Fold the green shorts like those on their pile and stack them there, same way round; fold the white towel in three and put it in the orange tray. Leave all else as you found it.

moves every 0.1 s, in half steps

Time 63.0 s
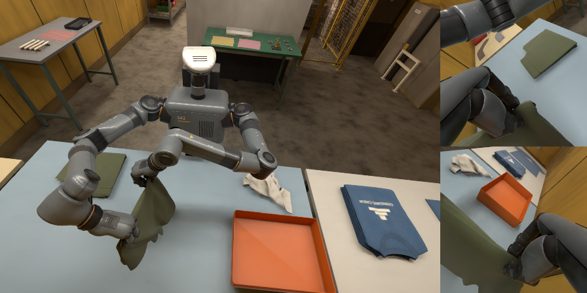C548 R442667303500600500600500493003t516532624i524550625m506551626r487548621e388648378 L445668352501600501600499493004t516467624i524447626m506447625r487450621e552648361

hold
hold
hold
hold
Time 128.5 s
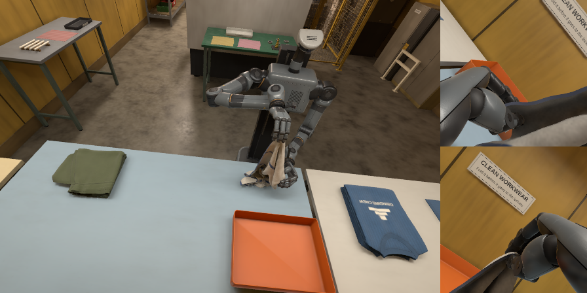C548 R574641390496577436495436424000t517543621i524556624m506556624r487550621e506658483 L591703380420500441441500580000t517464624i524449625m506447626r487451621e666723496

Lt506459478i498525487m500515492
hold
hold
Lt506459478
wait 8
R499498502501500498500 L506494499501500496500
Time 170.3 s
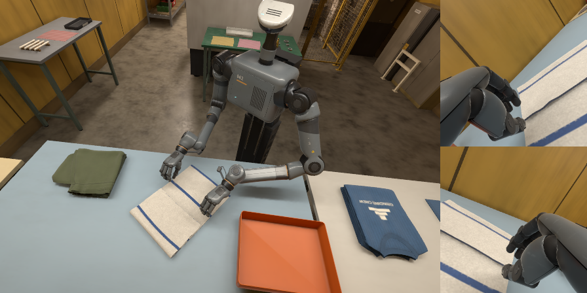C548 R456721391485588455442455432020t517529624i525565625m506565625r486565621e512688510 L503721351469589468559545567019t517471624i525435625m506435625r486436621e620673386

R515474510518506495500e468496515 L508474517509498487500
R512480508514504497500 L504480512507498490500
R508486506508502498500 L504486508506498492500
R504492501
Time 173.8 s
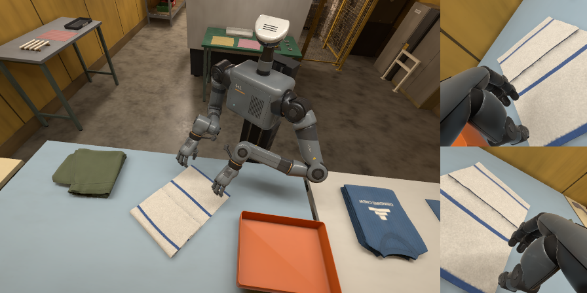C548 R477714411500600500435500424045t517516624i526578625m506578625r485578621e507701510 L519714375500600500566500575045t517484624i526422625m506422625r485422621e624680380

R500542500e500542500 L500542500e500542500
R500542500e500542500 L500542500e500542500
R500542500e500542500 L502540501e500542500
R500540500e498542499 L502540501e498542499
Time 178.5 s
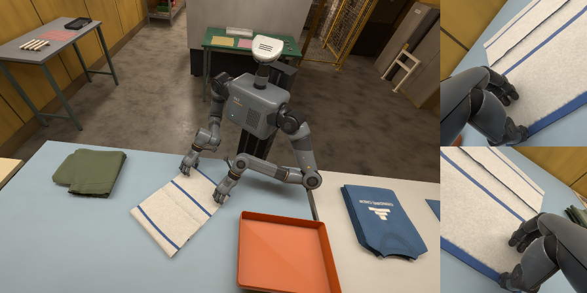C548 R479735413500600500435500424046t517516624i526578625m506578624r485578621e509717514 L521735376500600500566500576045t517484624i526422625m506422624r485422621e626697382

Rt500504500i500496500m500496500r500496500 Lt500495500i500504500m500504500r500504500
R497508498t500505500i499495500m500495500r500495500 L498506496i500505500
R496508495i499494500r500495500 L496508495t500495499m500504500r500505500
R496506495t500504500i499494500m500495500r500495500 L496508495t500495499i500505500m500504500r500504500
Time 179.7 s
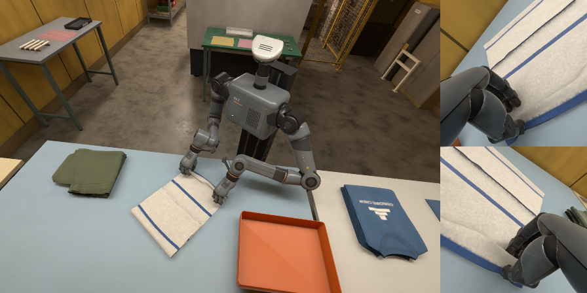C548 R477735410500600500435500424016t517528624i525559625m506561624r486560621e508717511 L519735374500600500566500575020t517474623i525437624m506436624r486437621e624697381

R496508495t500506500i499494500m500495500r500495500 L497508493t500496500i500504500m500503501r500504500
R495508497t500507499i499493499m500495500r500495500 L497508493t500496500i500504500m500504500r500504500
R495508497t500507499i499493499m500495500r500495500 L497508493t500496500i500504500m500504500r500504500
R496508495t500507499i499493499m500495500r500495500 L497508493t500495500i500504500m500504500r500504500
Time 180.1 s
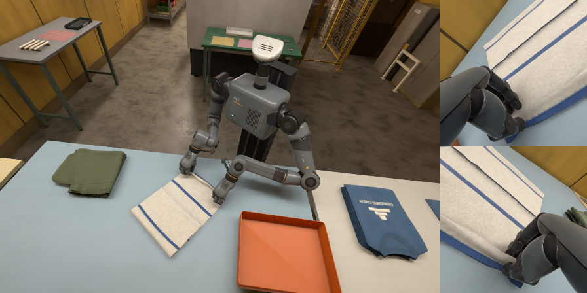C548 R476735409500600500435500424006t516532624i524553625m506555625r487554621e507718510 L518735373500600500566500575012t517471624i524442624m506442624r486442621e624697381

R495508497t500502500i499494499m500495500r500494500 Lt500495500i500504500m500504501r500504500
R497508498m500495500r500494500 L499508497t500494500i500504501m500504501r500504500
Ri500498500m500494500 L499508497t500498499i500505500m500505500r500504500
Rt501509498i500497499m500498499 Lt500498499i499506499m500506499r500505500
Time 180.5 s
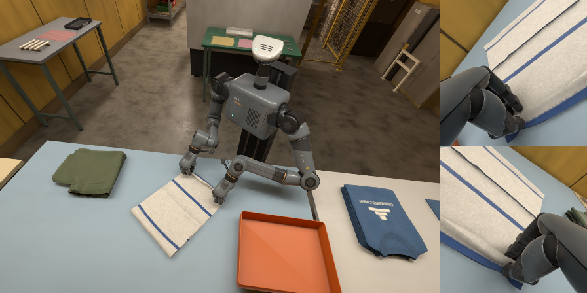C548 R476735409500600500435500424005t516530625i524550625m506551625r487548621e507718510 L517735372500600500566501575008t517471624i524446625m506446625r487447621e623697380

Rt503525492i499488495m500495496 L501508498i499507498m500506499r500505500
R499506502t505539483i498481490m500491494 Lm500505500r500504500
Rt506545478i498477488m500488494 Lt501484496i499507497m500503498r500503500
Lt503469489i499514494m500506496
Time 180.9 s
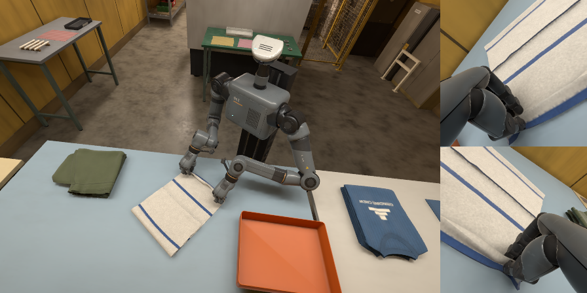C548 R476735409500600500435500424001t516533624i524549625m506551624r487547621e507718510 L517735372500600500566500575004t517471624i524451624m506449624r487452621e623697380

Rt506542478 Lt505457480i498521489m500510494
Rt506543478i498476487m500487493
Lt505460480i498522489m500511494
R497504498 L500506500t505459480m500512494
R497496498 L498498499i498523488
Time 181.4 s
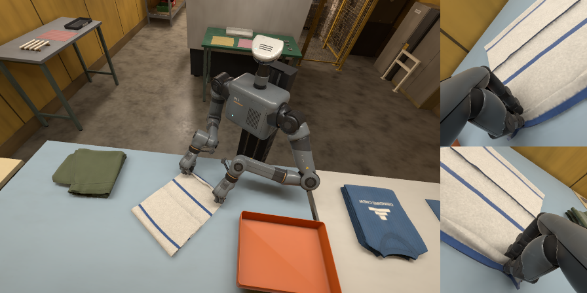C548 R476735409500600500435500424000t516534624i524550625m506551625r487547621e507718509 L518735372500600500566500576001t517467624i524451625m506448624r487453621e623697380

R493486496 L496488495t506459479m500513494
R490474493 L494476494i498524487
R490464491 L491464492t506459479m500514493
R489458488e477500470 L488458489501500498500
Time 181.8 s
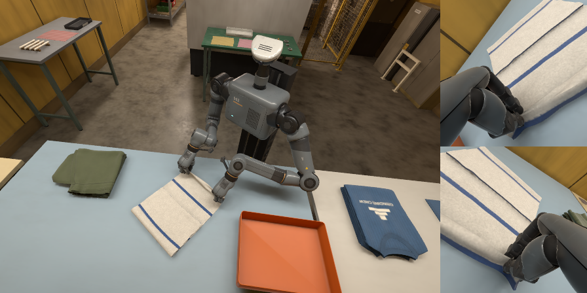C548 R474730407500600500434500424000t516534624i524550625m506551625r487547621e505718506 L516730371500600500566500575000t517466624i524451625m506449625r487453621e621697379

R485456483e459496468 L484456484
R480456479503500499500e450492464 L480456479501500498500
R478458475e458492455 L478458475501500498500
R476460472501500498500 L476460472504500498500
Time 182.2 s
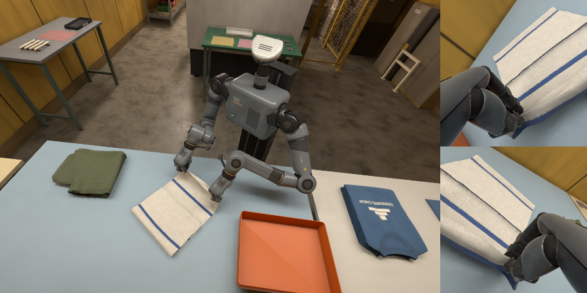C548 R470721403500600501435501424000t516534624i524550625m506551625r487547621e496717497 L512721367501600501566498576000t517466624i524451625m506449625r487453621e615695374

R474464470502500497500 L474464470
R472468469e457484457 L472468469501500498500
R472472469501500498500e447478464 L474472468501500498500
R469476467503500499500e458478462 L470474465501500498500
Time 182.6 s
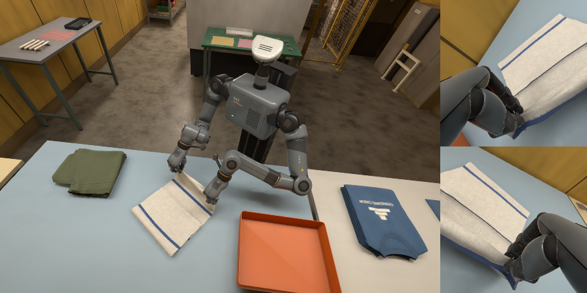C548 R464714396502600503435504424000t516534624i524550625m506551625r487547621e488714487 L507714360503600503566496575000t517466624i524451625m506449625r487453621e607693370

R469478464504500498500e471480457 L467478466504500498500
R470480463 L469480464
R468482462501500498500 L468482462501498498500
R465484462502500497500 L468484462502500497500
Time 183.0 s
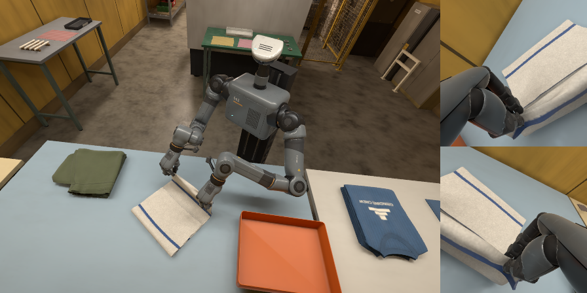C548 R457709388504600505435506425000t516534624i524550625m506551625r487547621e482709478 L500709352505600505565493576000t517466624i524451625m506449625r487453621e599690367

R465488462 L467488463504500498500
R467494463501500498500 L467492463503500499500
R469500464503500499500 L468498462501500498500
R470506463503500499500 L468506462501500498500
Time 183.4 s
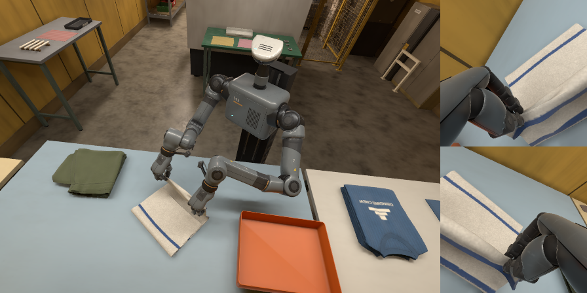C548 R450708380506600508435510425000t516534624i524550625m506551625r487547621e478704470 L492708344507600507565490575000t517467624i524451625m506449625r487453621e591687364

R468514462501500498500 L467514463503500499500
R467520463502500497500e471474483 L467520463504500498500
R467524466e465472488 L469524464
R467526466501500498500e477476484 L470526465501500498500
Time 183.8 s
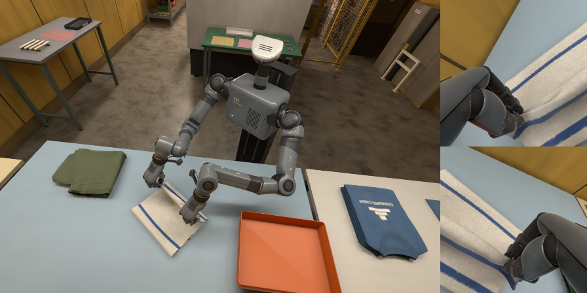C548 R443712372508599510435513425000t516534624i524550625m506551625r487547621e473698465 L485712335509599510565487575000t517467624i524451625m506450625r487453621e584685363

R472528467501500498500 L471528468501500498500
R474528468501500498500 L472530469501500498500
R474532470501500498500 L476532472503500499500
R475536473501500498500 L477534473503500499500
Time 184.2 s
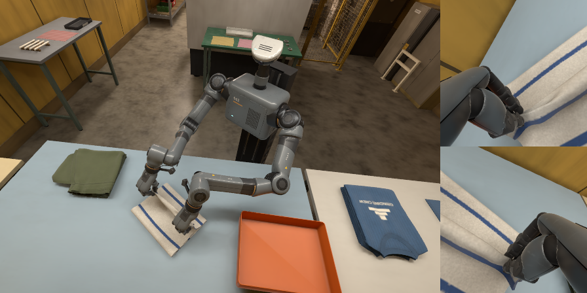C548 R437718365510599512435515425000t516534624i524550625m506551625r487547621e471694460 L479719329510599512565484575000t517467624i524451624m506450625r487453621e577683364

R478538475501500498500 L476538474501500498500
R479538474501500498500 L476538474501500498500
R479538474 L478536475
R480532477500500500500 L480530477500500500500
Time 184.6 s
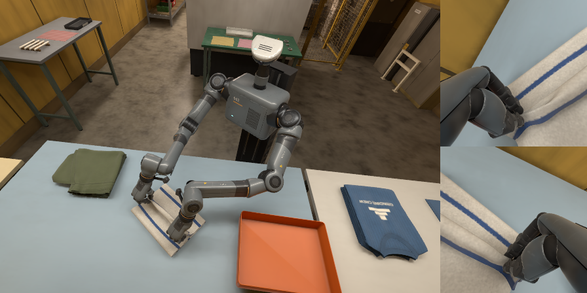C548 R432727359511598513436517426000t516534624i524550625m506551625r487547621e471690455 L474727323512598513564482574000t517467624i524451624m506450625r487453621e569681366

R483524482e491478484 L483526482
R487516487e488480492 L488516485
R491510492e492486494 L492510490
R496504495e497494498
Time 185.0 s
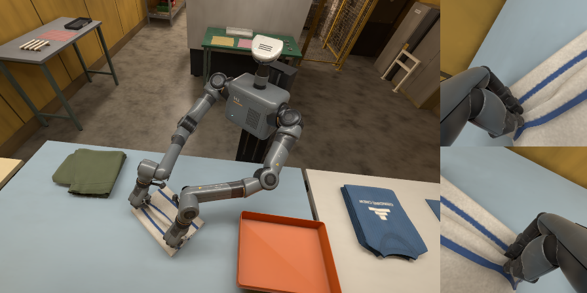C548 R429731356511598513436517426000t516534624i524550625m506551625r487547621e470686452 L471731319512598513564482574000t517467624i524451624m506450625r487453621e565680367

L500502500
hold
hold
hold
R498500499t506540480i498478488m500489494r500502500 L497498498t505461481i498522489m500511494r500498500
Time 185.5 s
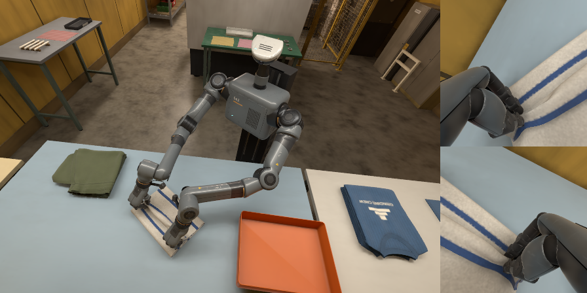C548 R429731356511599513436517425000t516534624i524550625m506551625r487547621e470685452 L471731319512598513565482574000t517467624i524451624m506450625r487453621e565680367

R496498495t503523490i500494497m500500498r499508500 L494498494t503477491i500506497m500500498r499491501
R496498492t501498498i501515501m500516500r498520502 L494498494t501501498i501485501m500488499r498482501
R496498495t500485500i502523500m500521501r498527501 L496498495t500514500i502478501m500477500r498480500
R498498496t500481500i502522499m500519500r498519500 Lt500519501i502476499m500479500r498481500
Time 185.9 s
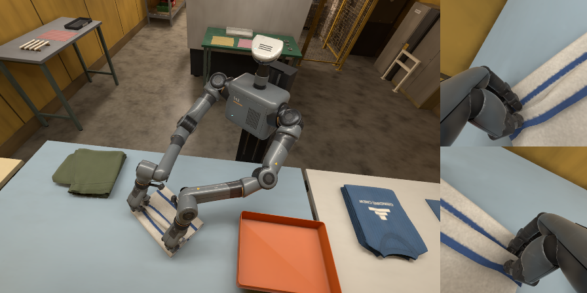C548 R428731355511598513436517426016t517532623i525563625m506565625r486566623e470684451 L470731318512598513564482574014t517468623i525439625m506437624r486436622e563679367

Rt500485501r499508498 Lt500515501i501485499m500487500r499490499
Rt500495500i500504500m500504500r500502499 Lt500505500i501495499m500496500r500495500
R501500503
Ri500499500m500499500 Lt500499500r500499500
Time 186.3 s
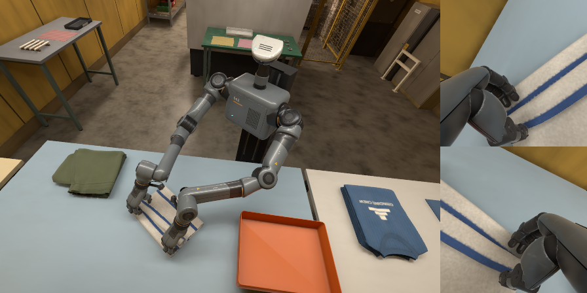C548 R428731354511599513436517425041t517518624i526575625m506576625r485575621e470684450 L470731318512598513565482574041t517482624i526425624m506425625r485426621e563679367

Rm500499500
hold
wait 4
R500498500499500502500 L500498500499500502500
R502496501497500505500 L502496501495500504500
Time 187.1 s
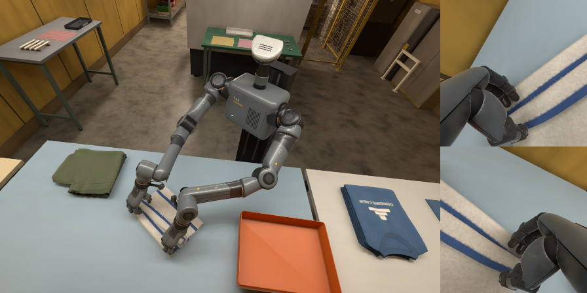C548 R428731354510599512435516425040t517518624i526575625m506575625r485575621e470684451 L470731318511599512565484575040t517481624i526425624m506425625r485425621e563679367

R503496502493500507500 L503496502493500507500
R503494502489500509500 L502496504489500509500
R505494503487500513500 L501494506487500513500
R507494504484500513500 L504494505486500514500e538518494
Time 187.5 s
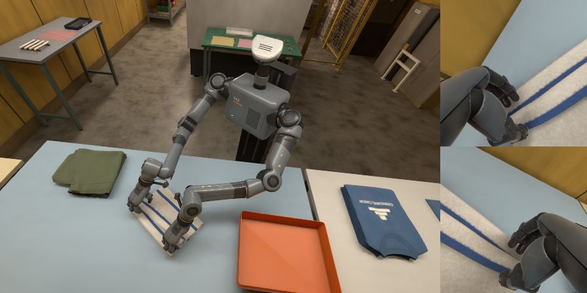C548 R428729355502600503435504424040t517518624i526575625m506575625r485575621e470689456 L470730319503600503565495575040t517481624i526425624m506425625r485425621e569683367

R507496504484500513500 L503494507484500513500
R508496503484500513500 L504496508484500513500
R509498504485500512500 L503500509486500514500
R512502508485500512500 L503502509486500514500
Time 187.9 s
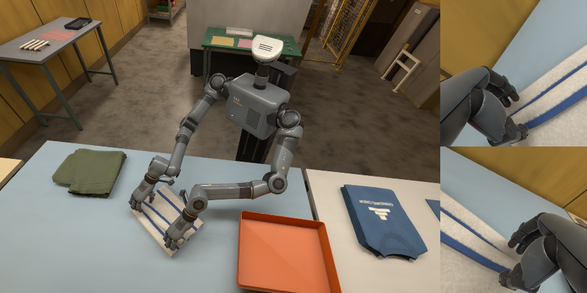C548 R430729355493599492435489425040t517518624i526575625m506575625r485575621e471695463 L471729320492599492565511575040t517481624i526425624m506425625r485425621e576687367

R514502507486500514500 L504502515484500513500
R516502508486500514500 L507502519484500513500
R516502506484500513500 L506502516486500514500
R512506503484500513500 L505504511486500514500
